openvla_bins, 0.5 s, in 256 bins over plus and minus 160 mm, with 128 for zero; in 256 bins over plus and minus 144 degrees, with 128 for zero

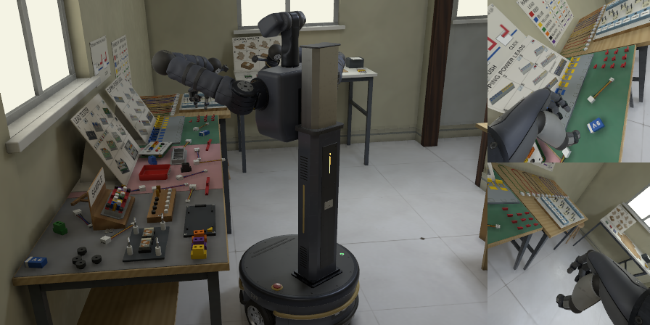R 105 -366 2366, 4 94 35, -37 -31 87, 30, tips 16 15 124, 15 78 125, 6 43 75, -10 40 66, -22 39 60. L -200 -263 2204, 3 94 35, 79 19 -58, 26, tips 15 -18 124, 15 -75 125, 6 -44 75, -10 -40 66, -21 -39 59. Base. Camera 659, -4 -94 -35

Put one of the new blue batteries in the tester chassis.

128 128 128 128 128 128 79 128 128 128 128 128 128 128 128 128 128 128 128 128 128 128 126 181 146 128 128 128 69 128 128 128 128 128 128 128 128 128 128 128 128 128 128 128 128 128 128
